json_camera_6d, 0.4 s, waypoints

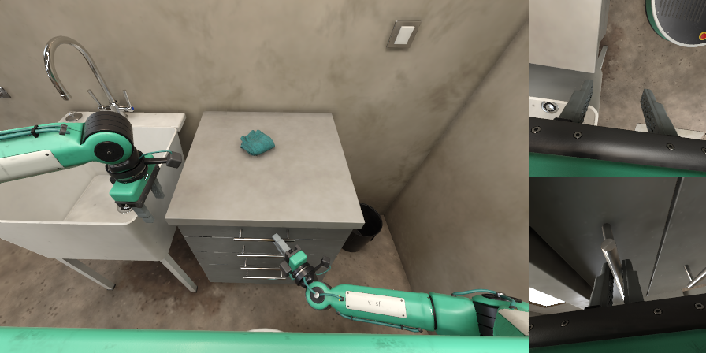R 39 210 747, -55 -57 61, 2 72 69, 12. L -269 71 545, 0 67 75, -3 75 -67, 60. Base. Camera 1459, 0 -66 -75
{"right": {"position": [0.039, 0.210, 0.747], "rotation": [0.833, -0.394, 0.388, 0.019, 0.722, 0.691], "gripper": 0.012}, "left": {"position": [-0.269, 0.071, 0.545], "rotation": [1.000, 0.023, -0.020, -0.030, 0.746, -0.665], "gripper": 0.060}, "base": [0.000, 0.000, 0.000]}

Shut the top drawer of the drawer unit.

{"right": {"position": [0.037, 0.210, 0.750], "rotation": [0.829, -0.414, 0.377, 0.047, 0.723, 0.689], "gripper": 0.038}, "left": {"position": [-0.269, 0.071, 0.546], "rotation": [1.000, 0.023, -0.020, -0.030, 0.745, -0.666], "gripper": 0.060}, "base": [0.000, 0.000, 0.000]}
